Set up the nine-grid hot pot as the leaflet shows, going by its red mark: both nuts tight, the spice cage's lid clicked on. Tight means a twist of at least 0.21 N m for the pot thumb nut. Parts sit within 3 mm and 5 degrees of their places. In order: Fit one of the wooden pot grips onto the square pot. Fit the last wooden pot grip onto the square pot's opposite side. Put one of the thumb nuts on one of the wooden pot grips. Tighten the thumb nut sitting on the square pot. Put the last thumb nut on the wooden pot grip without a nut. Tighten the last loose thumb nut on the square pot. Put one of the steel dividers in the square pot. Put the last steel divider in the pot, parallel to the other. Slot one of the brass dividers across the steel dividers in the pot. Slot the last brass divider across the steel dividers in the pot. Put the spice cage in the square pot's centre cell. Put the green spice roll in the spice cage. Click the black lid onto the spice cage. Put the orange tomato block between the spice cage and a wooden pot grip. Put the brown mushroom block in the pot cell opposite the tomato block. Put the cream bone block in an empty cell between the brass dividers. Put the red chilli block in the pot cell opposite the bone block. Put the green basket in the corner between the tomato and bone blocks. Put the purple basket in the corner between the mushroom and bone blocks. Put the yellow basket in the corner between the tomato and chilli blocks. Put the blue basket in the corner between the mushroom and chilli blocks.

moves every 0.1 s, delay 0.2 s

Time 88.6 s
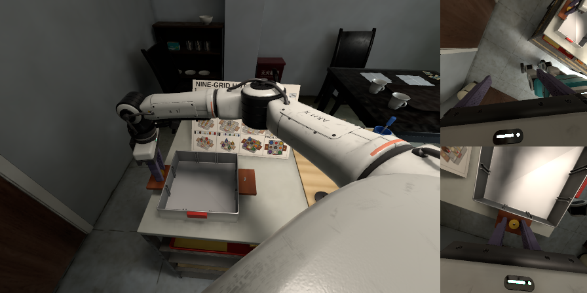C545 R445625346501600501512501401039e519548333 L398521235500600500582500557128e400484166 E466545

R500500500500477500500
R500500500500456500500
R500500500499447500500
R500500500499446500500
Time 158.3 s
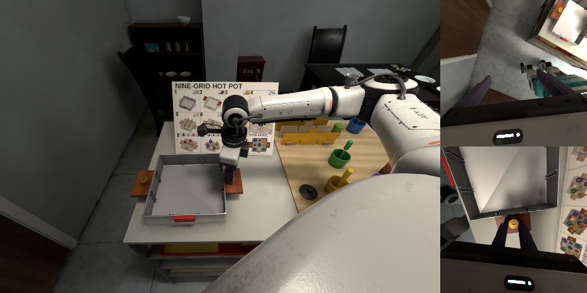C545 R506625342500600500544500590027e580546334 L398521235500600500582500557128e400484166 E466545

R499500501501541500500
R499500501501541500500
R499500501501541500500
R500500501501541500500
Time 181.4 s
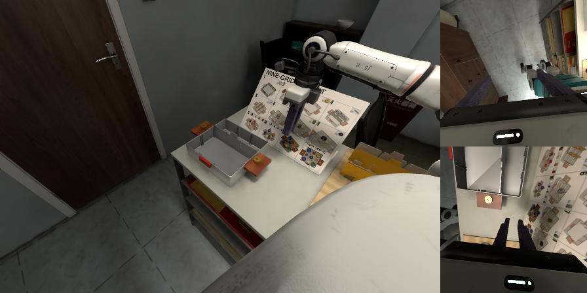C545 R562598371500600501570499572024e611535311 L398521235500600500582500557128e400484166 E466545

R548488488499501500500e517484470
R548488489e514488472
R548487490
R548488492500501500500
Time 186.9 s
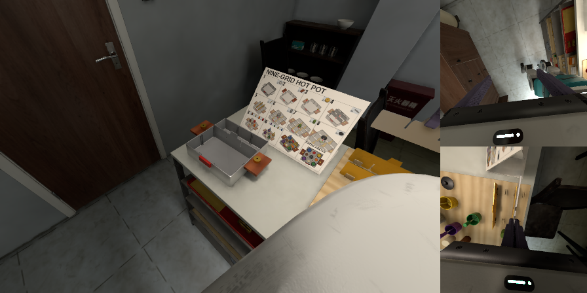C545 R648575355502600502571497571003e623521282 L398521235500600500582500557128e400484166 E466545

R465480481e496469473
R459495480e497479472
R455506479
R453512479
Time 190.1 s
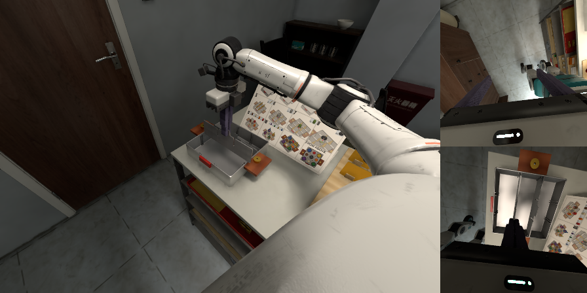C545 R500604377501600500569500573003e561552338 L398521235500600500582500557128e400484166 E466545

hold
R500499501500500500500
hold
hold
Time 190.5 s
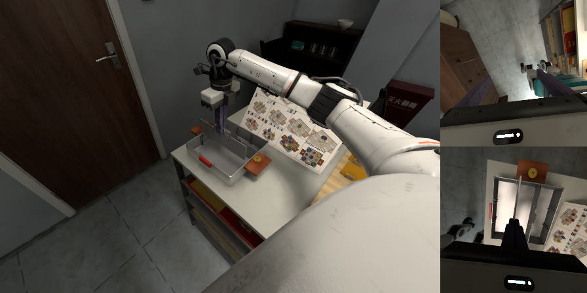C545 R498605380500600501568499573003e559552339 L398521235500600500582500557128e400484166 E466545

hold
R501501499
R501504499
R500508499499500501500
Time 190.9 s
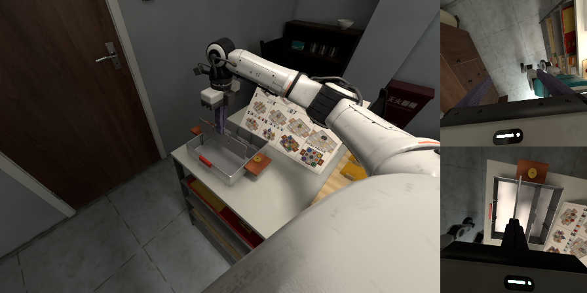C545 R498605380500600501568499573003e559552339 L398521235500600500582500557128e400484166 E466545

R500510499
R500511500
R500512500
R500513500
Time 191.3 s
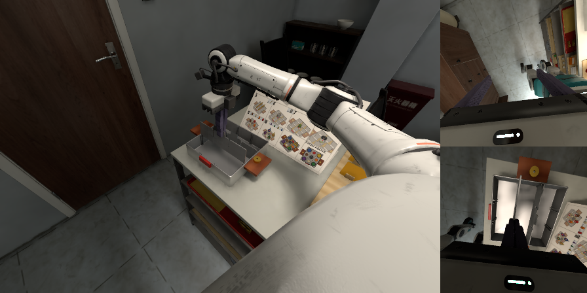C545 R498610380499600500569501573003e560554338 L398521235500600500582500557128e400484166 E466545

R500515500
R500517499
R500518500
R500516500
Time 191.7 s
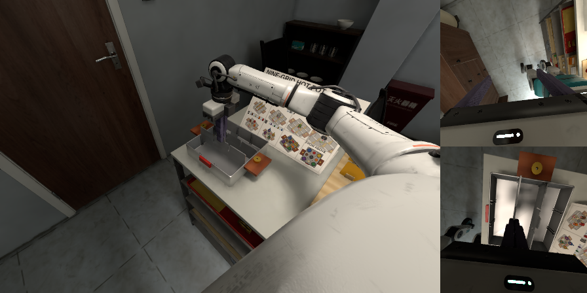C545 R498617380499600500568501573003e560557337 L398521235500600500582500557128e400484166 E466545

R500514500
R500509500
R500505500
hold
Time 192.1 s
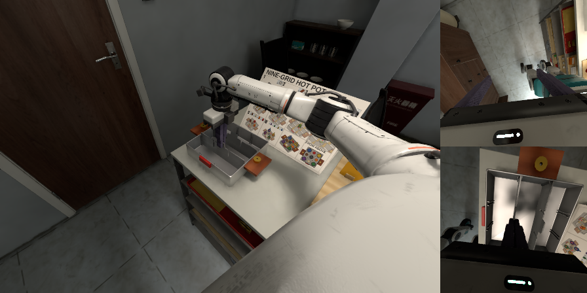C545 R498624380499600500568501573003e560559337 L398521235500600500582500557128e400484166 E466545

hold
R500501499500500500514
R500501500500500500513
hold
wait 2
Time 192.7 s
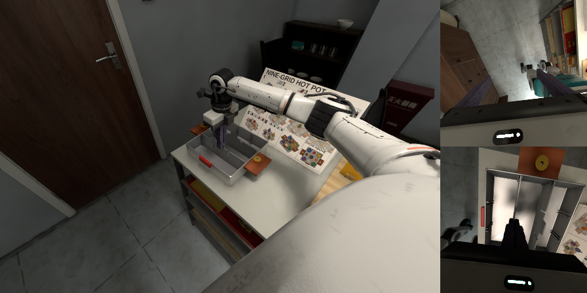C545 R498624380499600500568501573011e559559337 L398521235500600500582500557128e400484166 E466545

hold
hold
hold
hold
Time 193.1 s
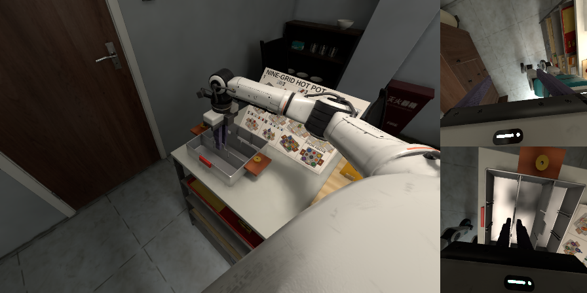C545 R498624380499600500568501573016e560559337 L398521235500600500582500557128e400484166 E466545

R500492500
R501483499500500500508
R505473498
R513469496
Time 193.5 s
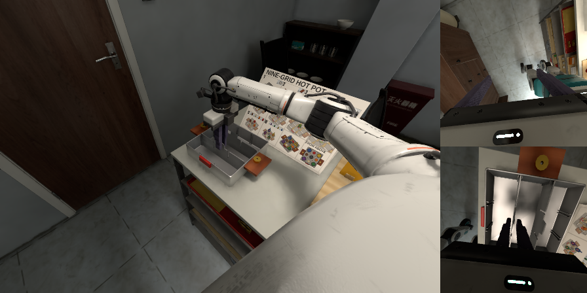C545 R498622380499600500568501573016e560558337 L398521235500600500582500557128e400484166 E466545

R526475492
R538486488
R547494485499501499500
R550497484
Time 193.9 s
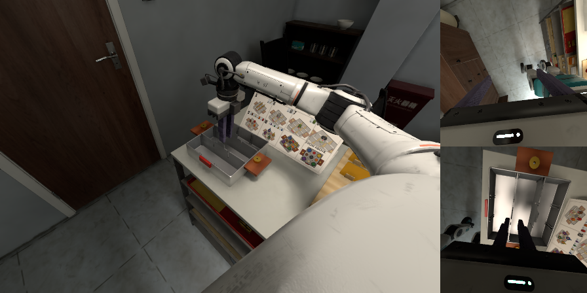C545 R507610377499600500568500573024e572554336 L398521235500600500582500557128e401484166 E466545

R550497483
R550498483499501500500
R550498484
R551497484
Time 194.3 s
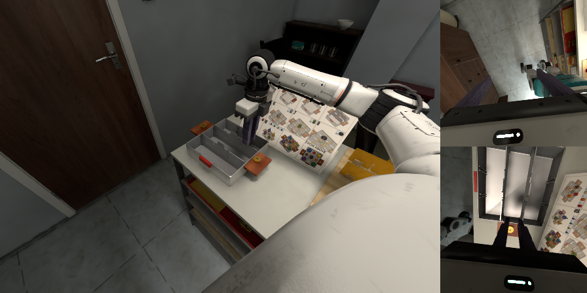C545 R528609370500600500569500572024e593549326 L398521235500600500582500557128e400484166 E466545

R550497484
R550498483
R550498483500501500500
R550497484
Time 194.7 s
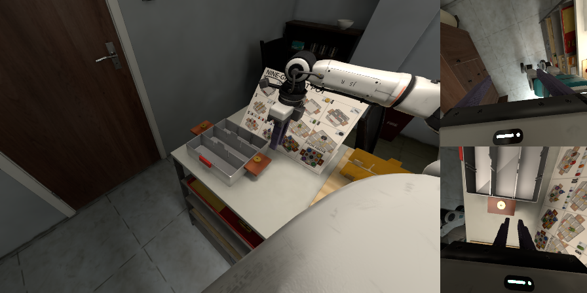C545 R551608363500600500570500572024e610537312 L398521235500600500582500557128e400484166 E466545

R550497484
R550497484
R551497484499501500500e511476465
R551497484e509482466
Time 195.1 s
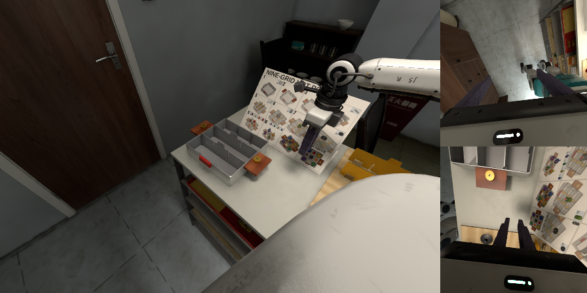C545 R571607356500600500570500571024e618525299 L398521235500600500582500557128e400484166 E466545

R550497484
R550498484500501499500
R550497484
R550497484
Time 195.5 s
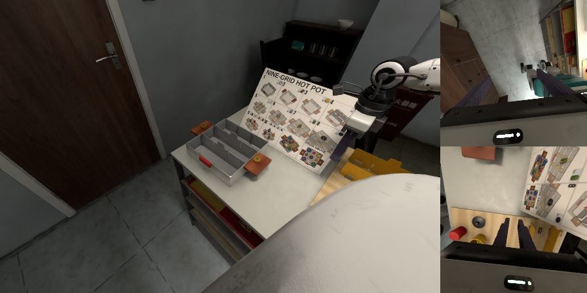C545 R596606348499600500571501570024e622513280 L398521235500600500582500557128e400484166 E466545

R550498484
R549499484e502500481
R545502486e502502485
R539505487500501499500e502503490
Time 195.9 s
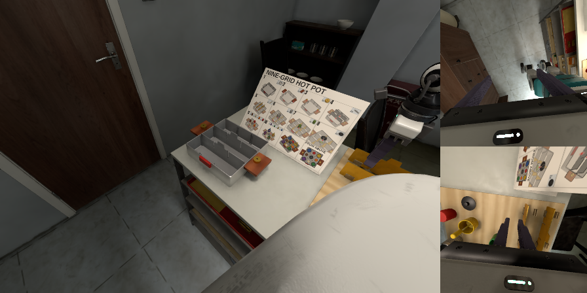C545 R619605341500600500572500570024e623511270 L398521235500600500582500557128e400484166 E466545

R528505491
R517504495
R508503498
hold
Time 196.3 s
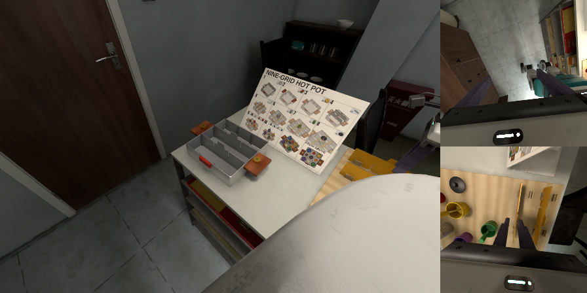C545 R634607336500600500572500569024e624513267 L398521235500600500582500557128e400484166 E466545

hold
hold
hold
R500506502
R500514504500499500500
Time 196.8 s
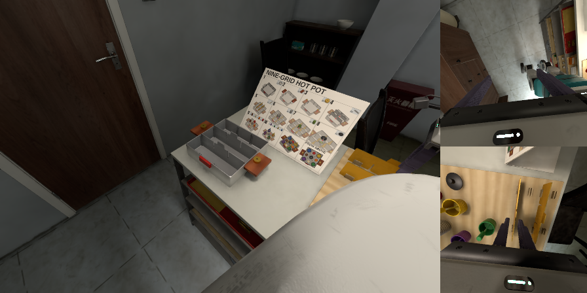C545 R635607336500600500572500569024e624513267 L398521235500600500582500557128e400484166 E466545

R500522505500498501500
R501527505
R500527504500499500500
R500522502
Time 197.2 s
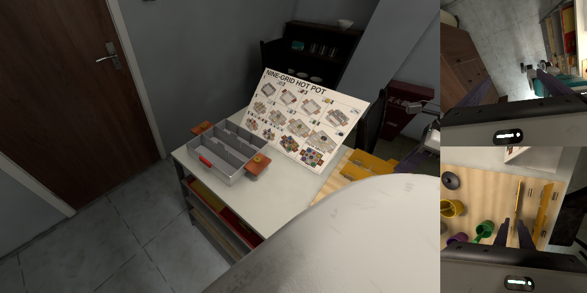C545 R635614338499600500571501570024e624516271 L398521235500600500582500557128e400484166 E466545

R500514500
R500507500
R500503500
hold
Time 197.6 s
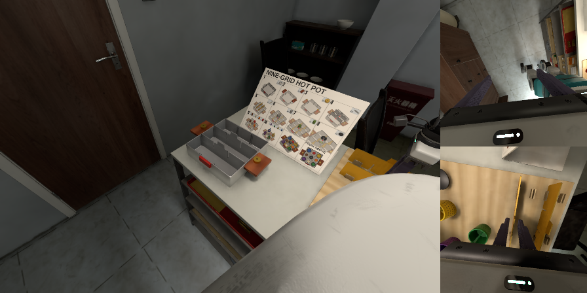C545 R635623338500600500570500571024e625518274 L398521235500600500582500557128e400484166 E466545

hold
R500500500500500500476
hold
hold
hold
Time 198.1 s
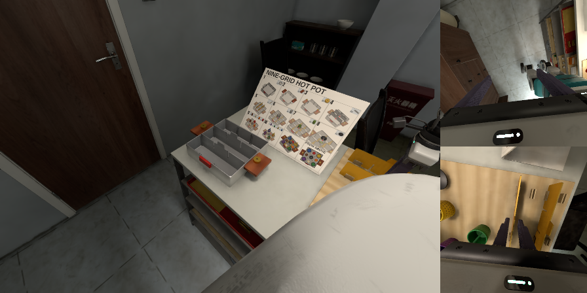C545 R635623338500600500571500571024e625518274 L398521235500600500582500557128e400484166 E466545

hold
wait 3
R500497500
R500493500
R500484500e500497493
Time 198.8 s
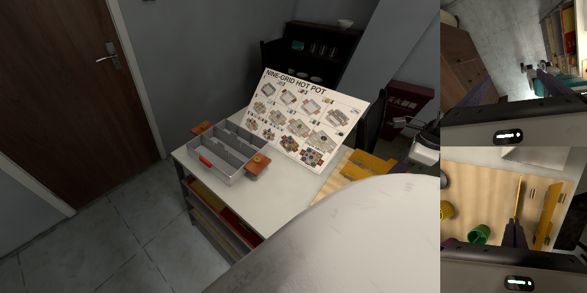C545 R635623338500600500570500571003e624518274 L398521235500600500582500557128e400484166 E466545

R500475499e500495490
R500463500e499491488
R500454500
R499450500
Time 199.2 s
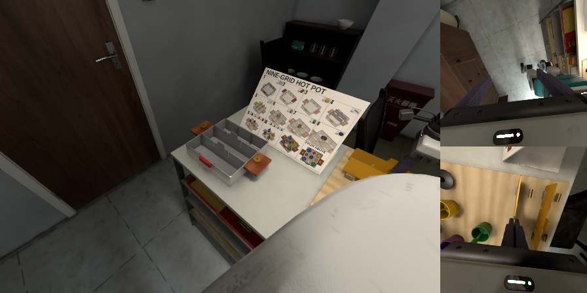C545 R635612338500600500571500571003e624515270 L398521235500600500582500557128e400484166 E466545

R499449500
R493454503500497500500
R485463505500494500500
R471478510500490500500e499498504
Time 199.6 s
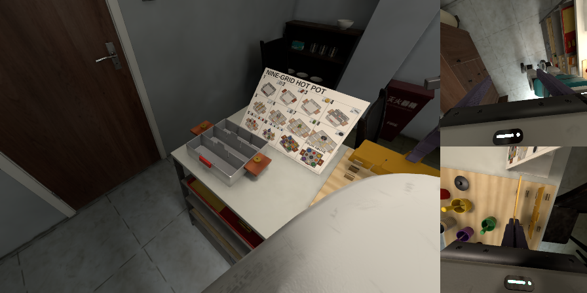C545 R634591339500600500569500572003e622509266 L398521235500600500582500557128e400484166 E466545

R460491514500485500500
R453498516500483501500
R452500517500482501500
R451500517500482501500
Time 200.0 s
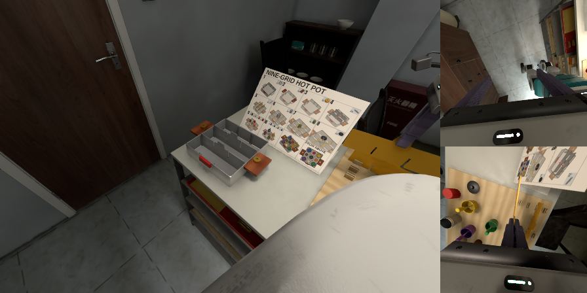C545 R618585344500600499553500585003e622508270 L398521235500600500582500557128e400484166 E466545

R451500516500482500500
R451500516500482500500
R451500517500482501500
R452500517500482501500
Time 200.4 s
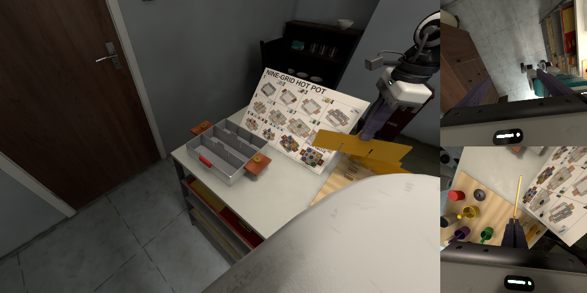C545 R596585352501600499527501596003e621511282 L398521235500600500582500557128e400484166 E466545

R452500516501482501500e493525536
R451501516501482501500
R451503517500482501500
R451508517500482501500
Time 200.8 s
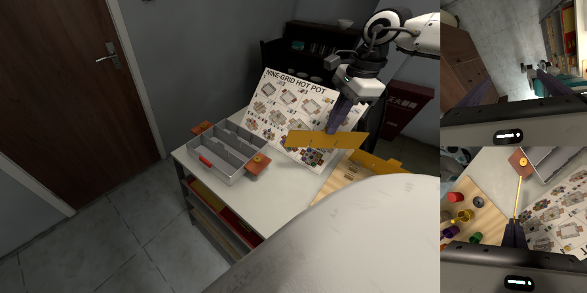C545 R574586359501600500498500600003e617522298 L398521235500600500582500557128e400484166 E466545

R451510517500482501500
R451511517500482500500
R451512516501482500500
R451512516501482501500e462523529
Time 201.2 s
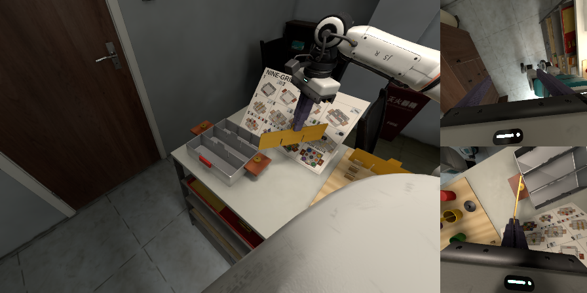C545 R552591367501600499470501596003e605543318 L398521235500600500582500557128e400484166 E466545

R451512516500482501500e461514526
R451511517500482501500e460507524
R452512516501483500500e461505520
R457512515501484500500
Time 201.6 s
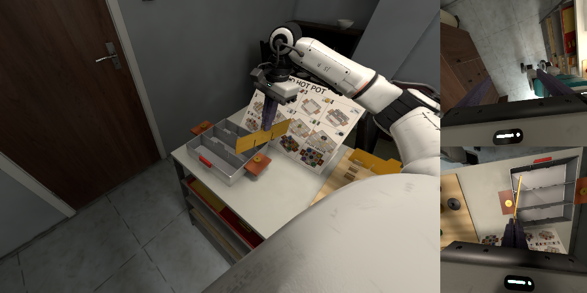C545 R530597374501600499445502583003e586551330 L398521235500600500582500557128e400484166 E466545

R462513513501486501500
R473510509501490501500
R485506505500494501500
R494502503
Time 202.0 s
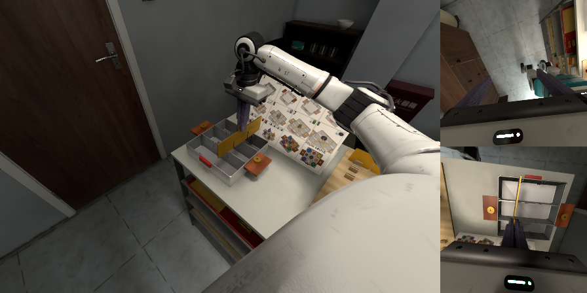C545 R514602379501600500429501570003e571553336 L398521235500600500582500557128e400484166 E466545

hold
hold
R500499499
hold
hold
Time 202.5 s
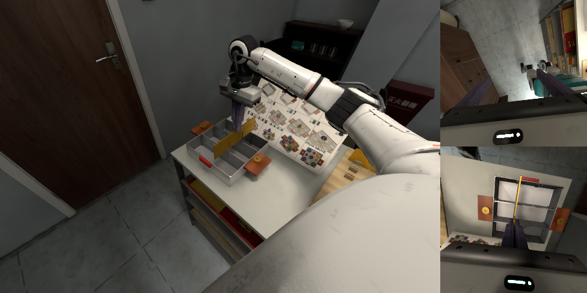C545 R512603380500600500427500569003e570554336 L398521235500600500582500557128e400484166 E466545

hold
R500502499
R500505499
R500509499501500500500
R499511499
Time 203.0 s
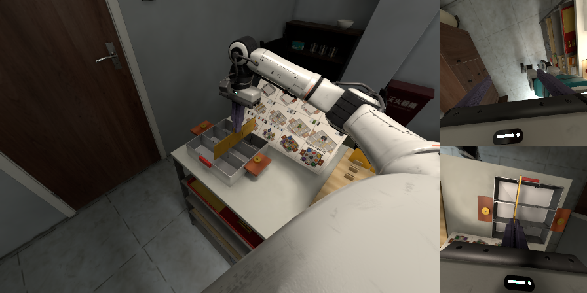C545 R512605380500600499427500569003e570554336 L398521235500600500582500557128e400484166 E466545

R500512499
R500512500
R500514500
R500516500
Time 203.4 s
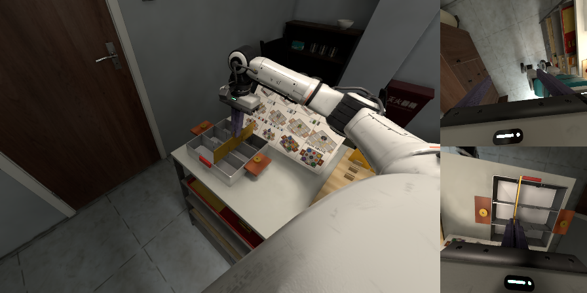C545 R512610380500600500427500569003e571556335 L398521235500600500582500557128e400484166 E466545

R500517500
R500518500
R500518499
R500516499
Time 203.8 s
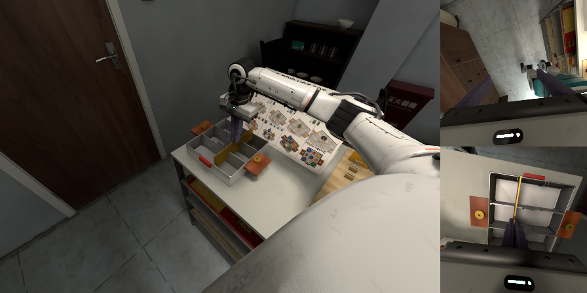C545 R512619380500600500427500569003e571559334 L398521235500600500582500557128e400484166 E466545

R500511500
R500505500
R500501500
hold
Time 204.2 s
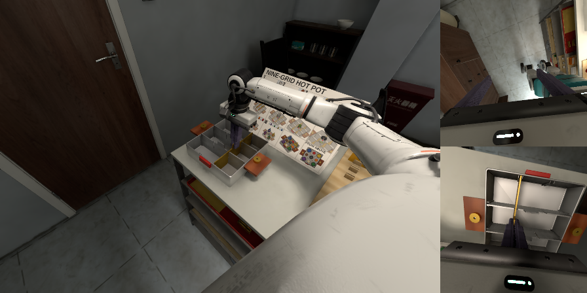C545 R512624380500600500427500569003e571561334 L398521235500600500582500557128e400484166 E466545

hold
R500501499500500500515
R500501499500500500513
hold
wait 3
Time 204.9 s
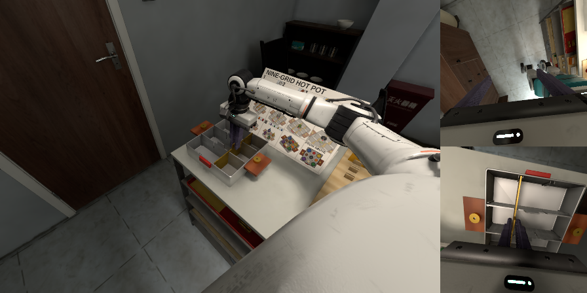C545 R512625380500600500427500569017e571561334 L398521235500600500582500557128e400484166 E466545

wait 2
R500493501
R501484500
R504474498500501500500
R510468495500503500508
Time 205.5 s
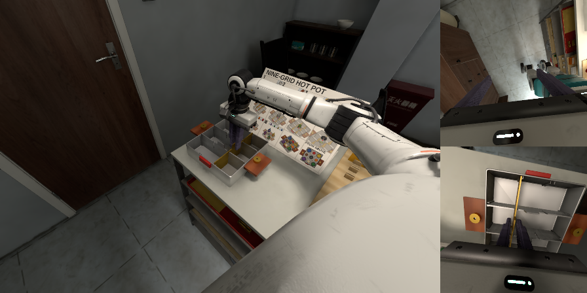C545 R512622380500600500427500569016e571560334 L398521235500600500582500557128e400484166 E466545

R521474488500508500500
R532484483500512500500
R540491480499514500500
R543495479499515500500
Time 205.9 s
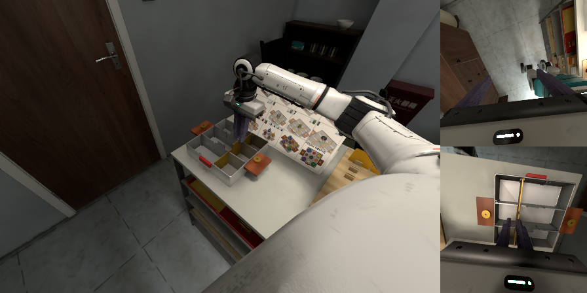C545 R519611376500600501433499575016e582555331 L398521235500600500582500557128e400484166 E466545

R544496479499515500500
R545496480499515500500
R547496481499516500500
R548496482499517500500
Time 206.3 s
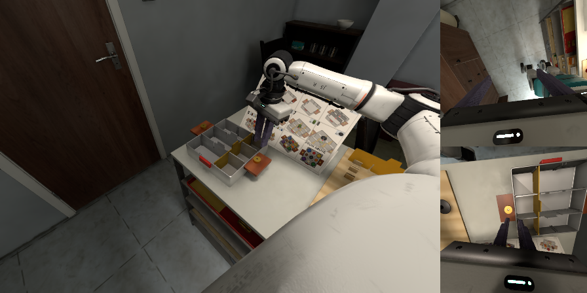C545 R538608367500600501452499588024e601547321 L398521235500600500582500557128e400484166 E466545

R548495484499516500500
R548495485499516500500
R548495486499517500500
R549496487499517500500
